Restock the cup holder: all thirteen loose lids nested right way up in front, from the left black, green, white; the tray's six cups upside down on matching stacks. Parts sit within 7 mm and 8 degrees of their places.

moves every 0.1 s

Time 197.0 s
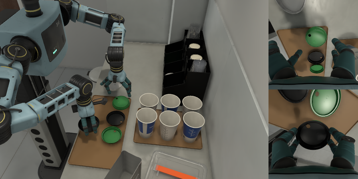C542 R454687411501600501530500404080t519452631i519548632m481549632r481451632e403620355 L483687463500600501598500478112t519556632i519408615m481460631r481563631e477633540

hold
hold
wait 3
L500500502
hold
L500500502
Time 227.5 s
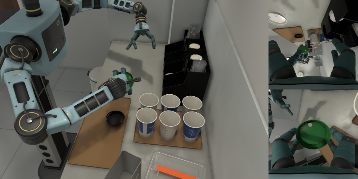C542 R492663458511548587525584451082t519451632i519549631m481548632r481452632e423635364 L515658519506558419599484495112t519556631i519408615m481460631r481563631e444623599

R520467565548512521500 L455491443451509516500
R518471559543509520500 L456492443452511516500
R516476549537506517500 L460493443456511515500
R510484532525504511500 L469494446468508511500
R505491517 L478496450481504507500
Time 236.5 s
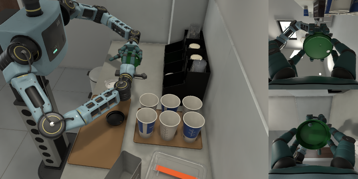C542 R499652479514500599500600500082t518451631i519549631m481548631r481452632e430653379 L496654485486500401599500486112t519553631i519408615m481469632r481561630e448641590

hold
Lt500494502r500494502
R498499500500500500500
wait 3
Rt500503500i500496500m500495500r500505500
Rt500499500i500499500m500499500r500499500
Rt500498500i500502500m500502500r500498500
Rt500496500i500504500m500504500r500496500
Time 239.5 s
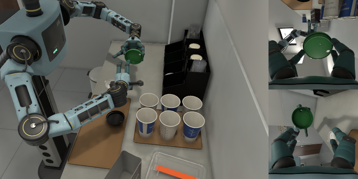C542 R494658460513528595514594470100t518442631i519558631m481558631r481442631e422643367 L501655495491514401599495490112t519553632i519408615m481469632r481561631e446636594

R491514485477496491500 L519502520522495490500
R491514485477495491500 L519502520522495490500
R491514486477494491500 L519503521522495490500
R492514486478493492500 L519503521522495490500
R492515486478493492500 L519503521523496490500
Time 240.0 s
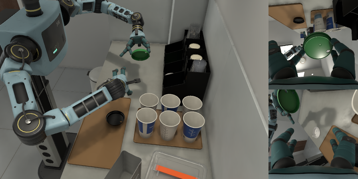C542 R491665454511555583527578444100t518442631i519558631m481558631r481442631e422635364 L509657503501543410598484493112t519553632i519408615m481469632r481561631e446628597

R491515486478492493500 L519503520523496491500
R491515486477491493500 L519503520523497491500
R492515486477491494500 L519502519523497491500
R492515486477491494500 L519503519523497491500e511489495
R492515487478490495500 L519503519524497492500e511488495
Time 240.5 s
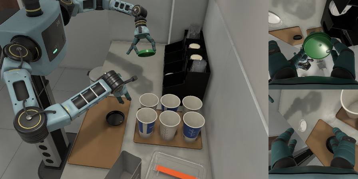C542 R488672448509577563542555427100t518442631i519558631m481558631r481442631e424632364 L518659511511568428596474490112t519553632i519408615m481469632r481561631e449623596

R491515487478489495500 L519503519524498492500
R491515487478489496500 L520503519524498492500
R491515486478489497500 L520503519524499492500
R492515486478489497500 L519503519524499493500
R492515487478488498500 L519503519524499493500
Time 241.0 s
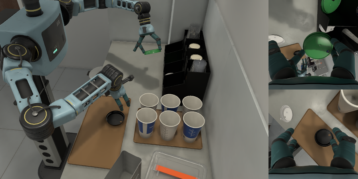C542 R485679442505592538556529422100t518442631i519558631m481558631r481442631e428630365 L526661520520586454593469482112t519553632i519408615m481469632r481561631e454620593

R492515487478488499500 L518504519524499494500
R492515487478487499500 L519504519525499494500
R491516487478487500500 L519504519525499495500
R492515487479487501500 L519504518525500495500
R492514488480488501500e517497512 L517504517523500496500
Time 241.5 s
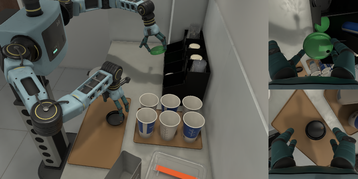C542 R482685436501599510569507428100t518442631i519558631m481558631r481442631e434630369 L535663528527595485591470473112t519553632i519408615m481469632r481561631e461618587

R494510491485491501500 L512503512517500497500
hold
hold
hold
hold
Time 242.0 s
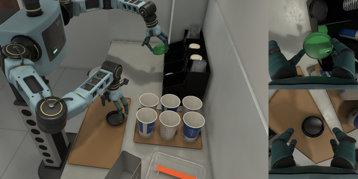C542 R481687434500600500573500432100t518442631i519558631m481558631r481442631e437629371 L537664531529596496591471470112t519553632i519408615m481469632r481561631e464617584

hold
R498514499r500501500 L514502498
R497528499t500504500i500494501m500494501r500507501 L529506496
R497539498t500502500i500498500m500498500r500502500 L542509494
R498540498t500503501i500495501m500495501r500505501 L547513493
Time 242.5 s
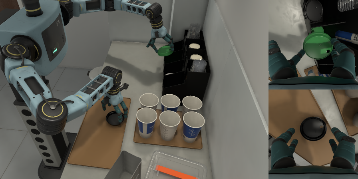C542 R480696434499600500573500432094t518445631i519555632m481555632r481446631e437631372 L547666530528596496591472469112t519553632i519408615m481469632r481561631e468618579

R498535499t500499500i500501500m500501500r500498500 L540524494
R498527500i500501499m500501499 L528536496
R498517500m500502499 L515546498
L507550500501499500500
L503549501502499505500
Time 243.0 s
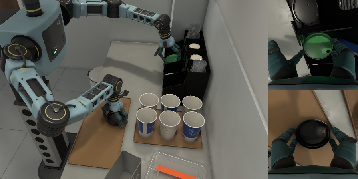C542 R480705434500600500573500432096t518444631i519556631m481556631r481444632e436635373 L556682529527596496591473470112t519553632i519408615m481469632r481561631e473623568

L503544500502500511500
L502536499502500512500
L501529498501500510500
L499518499501500506500
Ri500500501 L498509500
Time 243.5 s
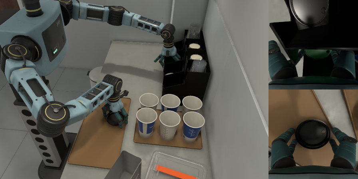C542 R480705434500600500573500432096t518444631i519556631m481556631r481444631e436635373 L558694528514599498594486469112t519553632i519408615m481469632r481561631e477627554

hold
hold
hold
hold
Ri500499500 Lt500503500m500487500r500503500
L498499500t500504500m500483499r500504500
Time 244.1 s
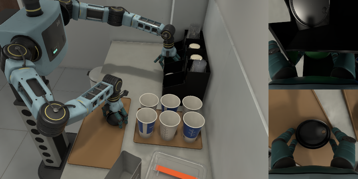C542 R480705434500600500573500432096t518444631i519556631m481556631r481444631e436635373 L557695529514599498594487469112t519553632i519408615m481468632r481561631e477628552

Lt500505500m500482499
Lt500501500m500493499r500501500
Lm500502499
Lm500506499r500499500
Lm500506500
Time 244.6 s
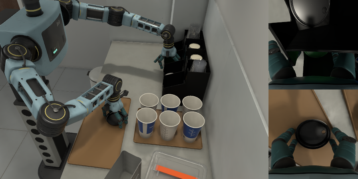C542 R480705434500600500573500432096t518444631i519556631m481556631r481444631e436635373 L557695529514599498594487469112t519556632i519408615m481457631r481564631e477628552

hold
hold
Rt500511500i500488500m500488500r500511500 L489500502501500499500
L481502503503499499500
Rt500507500i500493500m500494500r500506500 L480505503
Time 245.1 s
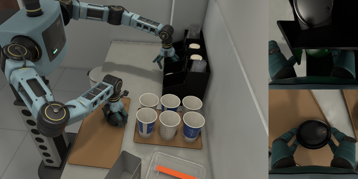C542 R480705434500600500573500432084t518451631i519551631m481550631r481452632e436635373 L555696529515599500594486469112t519556632i519408615m481460631r481563631e476628556

Rt500501500i500495501m500496501r500502500 L486508502
Rt500504501i500489502m500489502r500507501 L494507501
Rm500489501 L499505499
Rr500506501 L501503499t499500499r500499501
Rm500491500 Lt499499499
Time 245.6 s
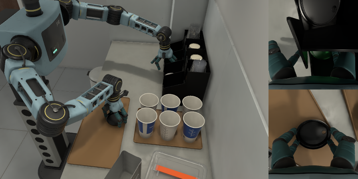C542 R480705434500600500573500432083t518451632i519550632m481548632r481452632e436635373 L553698529515599501594486470112t519556631i519408615m481460631r481564630e475629559

Rt500505500i500491500 L501501500r500497502
R498499500m500492500r500507500 L499500500r500494503
R498493500 L497500500r500493503
R498485501 L496500500r500491502
R499472501 L495500500r500492502
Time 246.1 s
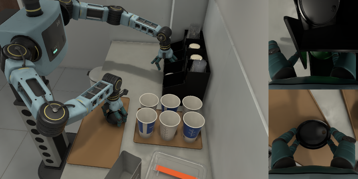C542 R480702434500600500573500432082t518451631i519549631m481548631r481452632e436635372 L553698529515599501594486470112t518555631i519408615m481460631r481564631e475629559

R499462500500501500500 Lr500494501
R499458500 Lr500494501
R499461500 Lr500495500
R499473500 Lr500494501
Lr500495501
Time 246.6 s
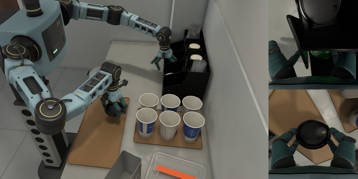C542 R480688434500600500573500432082t518451631i519549631m481548631r481452632e437629371 L552698529515599501594486470112t518555631i519408615m481460631r481563630e475629560

Lr500495502
Lr500495503
hold
Lr500495504
L499493501500501500500r500495503
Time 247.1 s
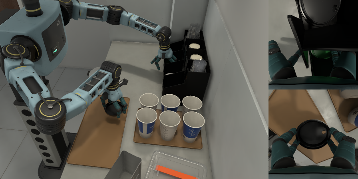C542 R480687434500600500573500432082t518451631i519549631m481548631r481452632e437629371 L552698529515599501594486470112t518555631i519408615m481460631r481564632e475629560

L499481501499501499500
L498465501498501494500r500496500
L498450502496501488500r500502498
L497442500496501487500
L496438499497500490500
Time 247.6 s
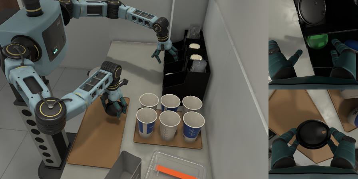C542 R480688434500600500573500432082t518451631i519549631m481548631r481452632e437629371 L553684529525597497592476469112t518555631i519408615m481460631r481561632e472625569

L496443493r500502499
L495453487
L495467485
L496481489
hold
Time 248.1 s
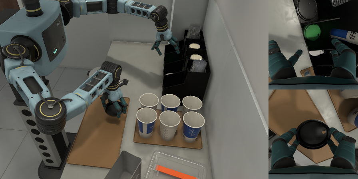C542 R480688434500600500573500432082t518451631i519549631m481548631r481452632e437629371 L551667525529596496591471470112t518555631i519408615m481460631r481563631e472619571

hold
hold
L499499500
hold
hold
Lt500485501m500515500r500494501
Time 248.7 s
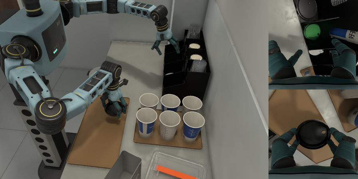C542 R480688434500600500573500432082t518451631i519549631m481548631r481452632e437629371 L551666525529596496591472470112t518555631i519408615m481461631r481563631e472618571

Lm500510502r500491502
Lm500510501r500491501
Lm500510501r500492501
Lm500511500r500493500
Lm500511500r500493500
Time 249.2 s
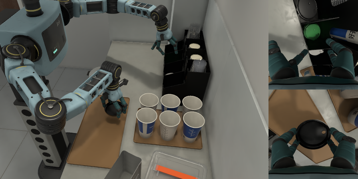C542 R480688434500600500573500432082t518451631i519549631m481548631r481452632e437629371 L551666525529596496591472470112t518541632i519408615m481478633r481551633e472618571

Lm500512499r500494499
Lm500512498r500494499
Lr500494499
Lm500505499r500494499
hold
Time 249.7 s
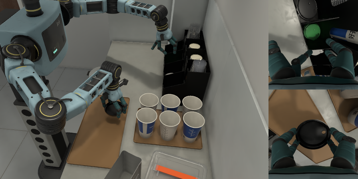C542 R480688434500600500573500432082t518451631i519549631m481548631r481452632e437629371 L551666525529596496591472470112t518541632i519408615m481491631r481542631e472618571

hold
hold
L510501507
L520504513
L521517513
L514531509
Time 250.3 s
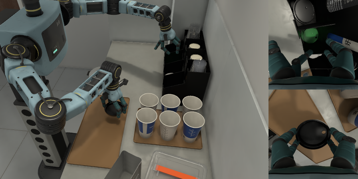C542 R480687434500600500573500432082t518451631i519549631m481548631r481452632e437629371 L556668528528596496591472470112t518541632i519408615m481492631r481540631e474619568

L506542505
Ri501493501m501492501r501507501 L501546502
L499545501
L498541500
L498534500
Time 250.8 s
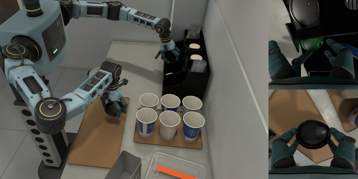C542 R480687434500600500573500432082t518451631i519549631m481548632r481452632e437629371 L558687529528596496591472470112t518540632i519408615m481492631r481540631e474625566

L498527500
L499518500
L498512500
L498506500
L497504500
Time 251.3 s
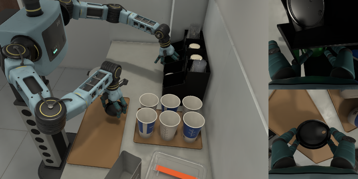C542 R480688434500600500573500432082t518451631i519549631m481548632r481452632e437629371 L558694529529596496591472470112t518541632i519408615m481492631r481540631e474629564

L497502500
L496502501
L496502501
hold
L497501501
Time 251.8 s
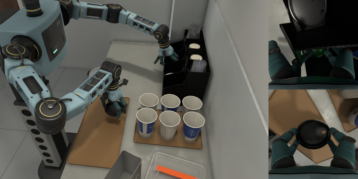C542 R480688434500600500573500432082t518451631i519549631m481548632r481452632e437629371 L557695529529596496591471470112t518541632i519408615m481493631r481540631e473629565

Lm500499501
Lm500498501
Lm500496502
Lm500495502
Lm500494503
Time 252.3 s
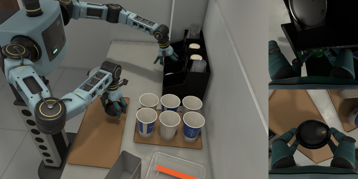C542 R480688434500600500573500432082t518451631i519549631m481548632r481452632e437629371 L557695529529596496591472470112t518541632i519408615m481493631r481540631e473629565

L499495500m500493503
L499486500500499500500m500492503
L499472501m500493502
L499457500m500500499
L497445499m500505498
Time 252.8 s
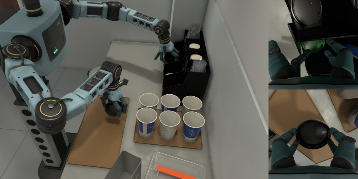C542 R480688434500600500573500432082t518451631i519549631m481548632r481452632e437629371 L557686529529596496591471470112t518540632i519408615m481487633r481540631e473626567

L496438499
L491442494e502475505
L483455488m500502499
L481472486
R499499500 L485486490
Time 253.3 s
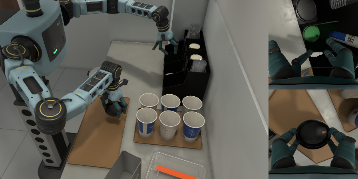C542 R480688434500600500573500432082t518451631i519549631m481548632r481452632e437629371 L552667526529596496591471470112t518540632i519408615m481491631r481540631e473618571

L492494495
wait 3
Ri501493501m501492501r501507501
Ri501493501m501492501r501507501
Ri501493501m501492501r501507501
Ri501492501m501492500r501507500
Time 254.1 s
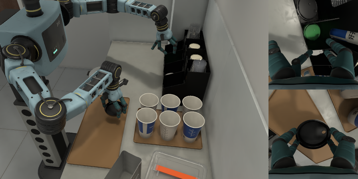C542 R480687434500600500573500432082t518451631i519550632m481548632r481452632e437629371 L551666525529596496591472470112t518540632i519408615m481492631r481540631e472618571

Ri501492501m501492500r501507500
Ri501493501m501492500r501507500
Ri501493500m501492500r501507500 L496498500
Ri501493501m501492501r501507501 L481495502
Ri501493501m501492501r501507501 L464495503499499499500
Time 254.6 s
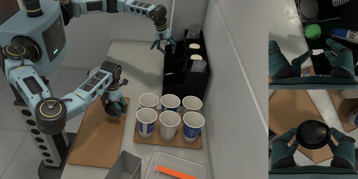C542 R480688434500600500573500432082t518451631i519550632m481548632r481452632e437629371 L549666525529596496591471470112t518540632i519408615m481492631r481540631e472618572

Ri501493501m501492501r501507501 L451510501496490499500
Ri501492500m501492500r501507500 L447529498492479499500
Ri501492500m501492500r501507500 L451549493489468499500
Ri501493500m501492500r501507500 L458561489487463499500
Ri501493501m501492501r501507501 L467561488487464499500
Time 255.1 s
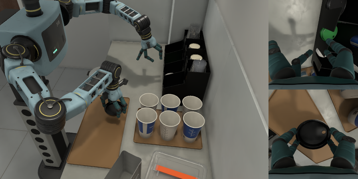C542 R480687434500600500573500431082t518451631i519549631m481548631r481452632e437629371 L531681524533594496594467507112t518540632i519408615m481492631r481540631e463623584

Ri501493501m501492501r501507501 L474552489489470500500
Ri501493501m501492501r501507501 L482534492492480500500
Ri501493500m501492500r501507500 L489518496
Ri501493500m501492500r501507500
Ri501493500m501492500r501507500
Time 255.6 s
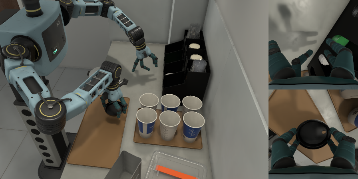C542 R480687434500600500573500432082t518451631i519549631m481548631r481452632e437629371 L525692521534594495590469530112t518540632i519408615m481492631r481540631e461629585

Ri501493501m501492501r501507501
Ri501493501m501492501r501507501
Ri501493501m501492501r501507501
Ri501493501m501492500r501507500
Ri501493501m501492500r501507500
Ri501492501m501492500r501507500
Ri501492501m501492501r501507501
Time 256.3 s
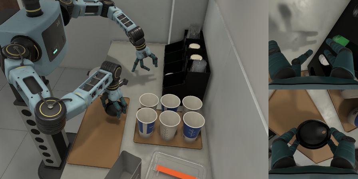C542 R480687434500600500573500432082t518451631i519550632m481548631r481452632e437629371 L525692521534594495590469530112t518540632i519408615m481492631r481540631e461629585

Ri501493501m501492501r501507501
Ri501493501m501492501r501507501 L500494506501502500500
Ri501493500m501492500r501507500 L502484518503507500500
Ri501492500m501492500r501507500 L505473531504511501500
Ri501493500m501492500r501507500 L506465541506515501500
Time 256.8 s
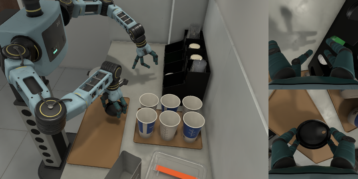C542 R480687434500600500573500432082t518451631i519549632m481548632r481452632e437629371 L526690524534594495591468526112t518540632i519408615m481492631r481540631e459627587

Ri501493501m501492501r501507501 L507461546506517501500
Ri501493501m501492501r501507501 L507459548507518501500
Ri501493501m501492501r501507501 L509459547507518502500
Ri501493501m501492501r501507501 L512460547507519502500
Ri501492500m501492500r501507500 L519465542506517502500e497485504
